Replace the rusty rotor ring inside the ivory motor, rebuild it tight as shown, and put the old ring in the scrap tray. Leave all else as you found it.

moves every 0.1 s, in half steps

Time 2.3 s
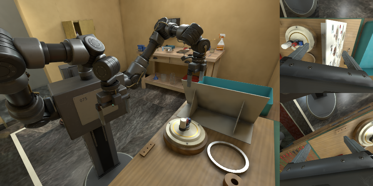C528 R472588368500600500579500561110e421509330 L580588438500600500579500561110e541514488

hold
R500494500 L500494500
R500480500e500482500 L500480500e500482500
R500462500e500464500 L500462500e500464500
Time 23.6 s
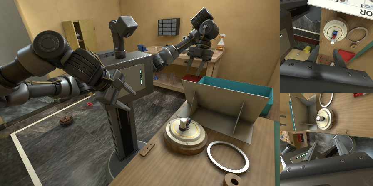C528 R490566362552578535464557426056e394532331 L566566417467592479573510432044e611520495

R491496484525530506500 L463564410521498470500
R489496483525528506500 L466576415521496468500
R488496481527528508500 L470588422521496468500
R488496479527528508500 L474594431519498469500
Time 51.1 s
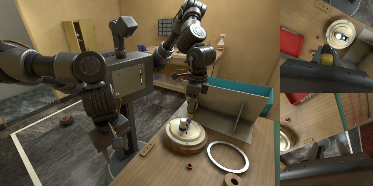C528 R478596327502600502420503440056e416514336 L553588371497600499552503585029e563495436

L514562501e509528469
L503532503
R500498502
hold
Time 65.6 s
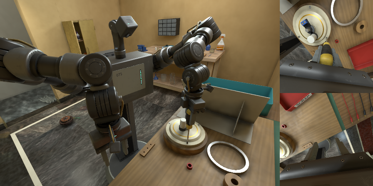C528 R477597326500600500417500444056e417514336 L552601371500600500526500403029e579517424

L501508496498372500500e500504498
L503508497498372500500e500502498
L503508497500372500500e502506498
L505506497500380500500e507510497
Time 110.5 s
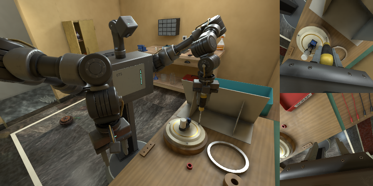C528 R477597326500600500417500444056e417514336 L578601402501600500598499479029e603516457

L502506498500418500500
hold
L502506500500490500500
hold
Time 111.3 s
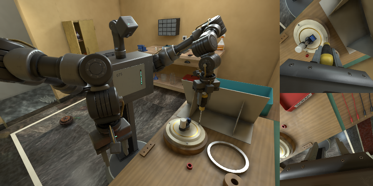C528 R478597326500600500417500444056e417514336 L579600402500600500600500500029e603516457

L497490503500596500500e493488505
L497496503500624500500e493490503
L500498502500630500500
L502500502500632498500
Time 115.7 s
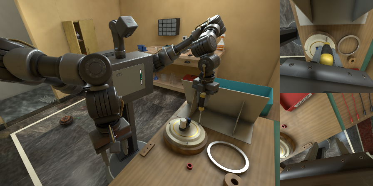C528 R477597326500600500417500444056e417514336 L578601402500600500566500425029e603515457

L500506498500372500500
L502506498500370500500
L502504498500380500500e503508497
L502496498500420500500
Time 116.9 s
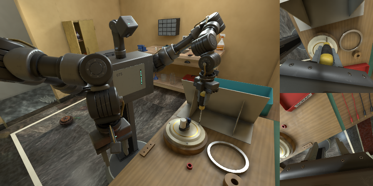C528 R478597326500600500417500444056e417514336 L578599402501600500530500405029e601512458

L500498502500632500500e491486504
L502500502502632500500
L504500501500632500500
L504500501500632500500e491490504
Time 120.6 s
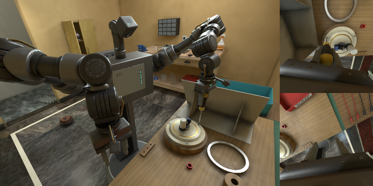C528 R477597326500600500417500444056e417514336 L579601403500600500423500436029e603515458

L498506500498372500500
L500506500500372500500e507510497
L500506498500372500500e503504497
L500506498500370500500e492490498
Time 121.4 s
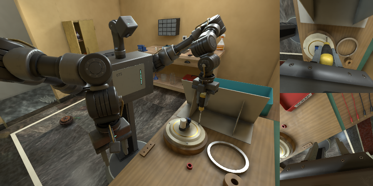C528 R477597326500600500417500444056e417514336 L578601402500600500574499433029e603515457

L502506498500372500500e505512495
L502504498500380500500e498500498
L502496500500420500500e491484504
L502488500500472500500
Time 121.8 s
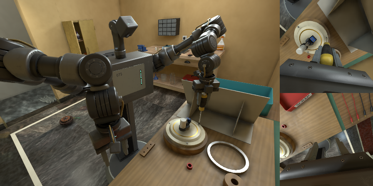C528 R477597326500600500417500444056e417514336 L578601402500600500600500501029e603515457

L500486502500540500500e486478507
L498490502500594500500e488480506
L497496503500624500500e491486504
L500498502500632500500
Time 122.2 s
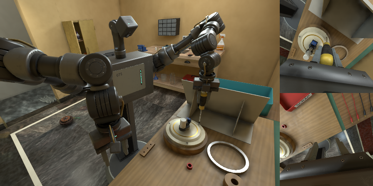C528 R477597326500600500417500444056e417514336 L578599402500600500589500454029e601512458

L502500502500632498500
L502500502500632498500
L501500504500632498500
L502498502502632500500
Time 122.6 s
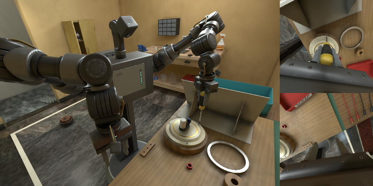C528 R478597326500600500417500444056e417514336 L578599403501600500519500402029e600511458

L502498502502632500500e493492503
L502500500500632500500
L502500500500634500500e493488505
L502498500500632500500
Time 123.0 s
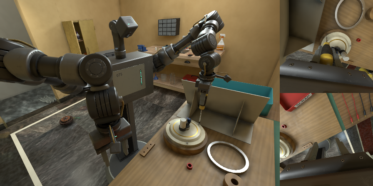C528 R477597326500600500417500444056e417514336 L579599403500600500435500424029e599510459

L502498500500632500500
L502500498500632500500e492490500
L502500498500632500500e502502498
L502498498500632500500
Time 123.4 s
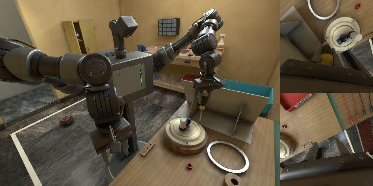C528 R477597326500600500417500444056e417514336 L579599403500600500400500503029e598509459

L500500498500632500500
L500500498500632500500
L498500498500632500500
L498498498500632500500
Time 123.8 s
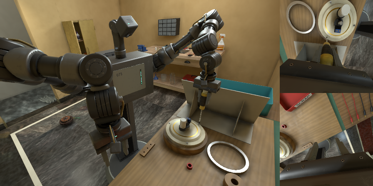C528 R477597326500600500417500444056e417514336 L579599402500600500440500580029e599509459

L498498498500632500500
L498500498500624498500
L500510500500582498500
L500518500502532500500
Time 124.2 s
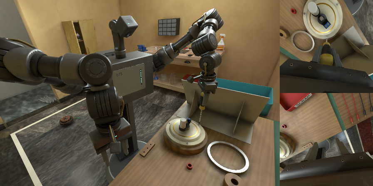C528 R477597326500600500417500444056e417514336 L579600402501600499514500599029e598508458

L500516500502482500500
L502508500500448500500
L502508502498414500500e506508501
L502506502498392502500e507508506
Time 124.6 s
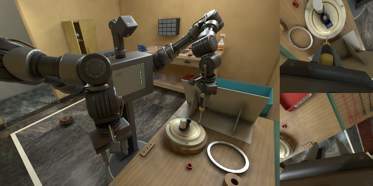C528 R477597326500600500417500444056e417514336 L579601402501600500486500599029e599510457

L502506502498378500500
L502506502500376500500
L502506502500374500500
L502506502498374502500e510512502
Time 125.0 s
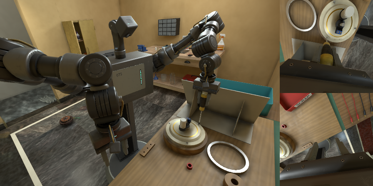C528 R477597326500600500417500444056e417514336 L579601402501600500418500558029e600512458

L500506502498374500500
L500506502498376500500
L500506502500376500500e508512500
L500506500500376500500
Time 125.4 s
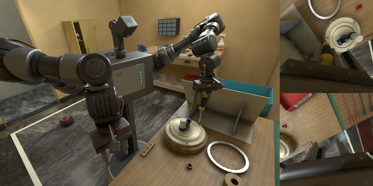C528 R477597326500600500417500444056e417514336 L579601403500600500402500479029e602513458

L500506500500374500500
L498506500498376500500e507510497
L500506500498374500500
L500506500498374500500
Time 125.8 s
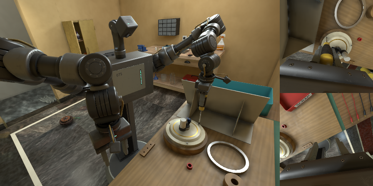C528 R477597326500600500417500444056e417514336 L578601403500600500451500413029e603515458

L500506498500376500500e505510495
L500506498500374500500
L500506498500374500500e501506494
L500506498500374500500e495496497
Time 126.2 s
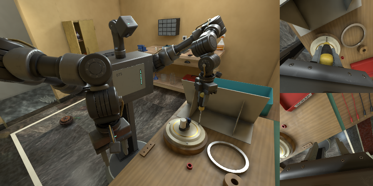C528 R477597326500600500417500444056e417514336 L578601403500600500532500405029e604516457

L500506498500376500500e491490496
L500506498500382500500
L500508498500420500500
hold
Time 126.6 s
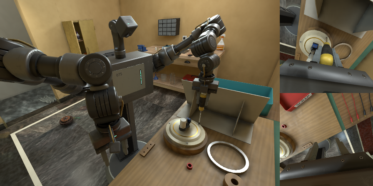C528 R477597326500600500417500444056e417514336 L578601402501600500587499451029e603515457

hold
hold
L502504500500448500500e500500500
L502500498500398500500
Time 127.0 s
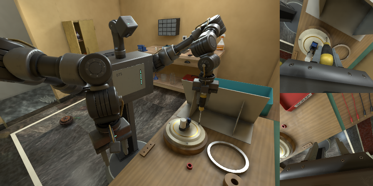C528 R477597326500600500417500444056e417514336 L578601402501600500593499462029e603515457

L502496498500370500500
L502490498500378500500e502502500
L502480500500420500500e494488507
L500472502500470500500e485472513
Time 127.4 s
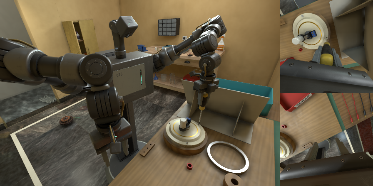C528 R478597326500600500417500444056e417514336 L579599402501600500593499537029e603515457

L493468513500524500500e481464520
L487468522500564500500e485464529
L485478531500596500500e493474533
L486490536500614500500e499486531
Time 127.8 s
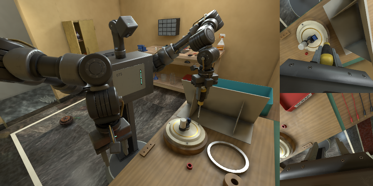C528 R477597326500600500417500444056e417514336 L577594405501600500600499504029e600509462

L483498537502624500500e500490529
L482498537502626500500e500490527
L478496534502628500500e499490524
L475496531500628500500e498490520
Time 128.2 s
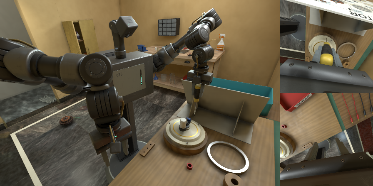C528 R478597326500600500417500444056e417514336 L573593412500600500568500427029e600507467

L469498528500626500500e500496510
L468498524500626500500e503500507
L465500519502626500500e498500498
L464500516502628500500e495496497
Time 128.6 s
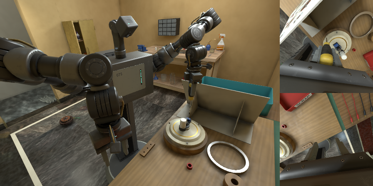C528 R477597326500600500417500444056e417514336 L567593417500600500489500401029e600507469

L462500514500628500500e491492494
L461498510500628500500e490490490
L459500507500626500500e487492483
L458500503502626500500e487494477
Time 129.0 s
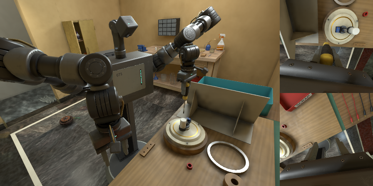C528 R477597326500600500417500444056e417514336 L560593420501600500417501445029e598505466

L459500499502626500500e487494477
L460498497500626500500e485492476
L460500495500626500500e485494474
L461500493500626500500e484494470
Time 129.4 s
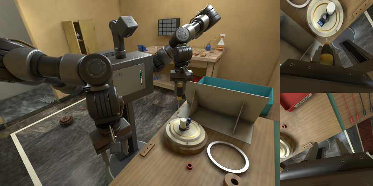C528 R477597326500600500417500444056e417514336 L552593419501600500404501527029e595503461

L462502487502626500500e485498464
L463502483502628500500e482498463
L466504480502628500500e482500463
L468504479500626502500e479500465
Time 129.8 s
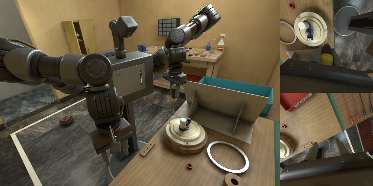C528 R477597326500600500417500444056e417514336 L544594416501600500458500591029e591503454

L468506477500626502500
L471506473500626500500
L474506470500626500500e479506458
L476508470500626500500e478504462
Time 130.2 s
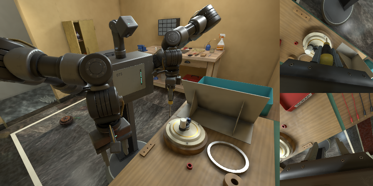C528 R478597326500600500417500444056e417514336 L539595411500600500542500591029e587504446

L477506472500618500500e479504467
L480506477500602500500e480504471
L487504485500564500500e485502482
L495502495500528500500e493502492
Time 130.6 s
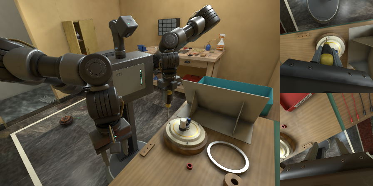C528 R477597326500600500417500444056e417514336 L535596407500600500589500545029e583504441

hold
hold
hold
L512514509500508500500
